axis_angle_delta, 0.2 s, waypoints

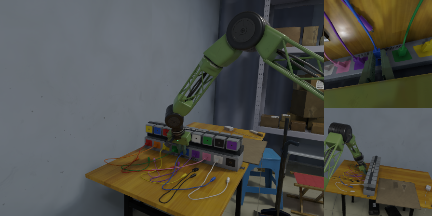R 931 -203 39, 0 -42 -91, 100 0 0, 16. Base. Camera 457 751 472, 53 -83 -18, -84 -54 1

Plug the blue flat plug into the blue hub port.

position: 0.1 -0.5 0.0; gripper: 0.9
base: 0.0 0.0 -0.1
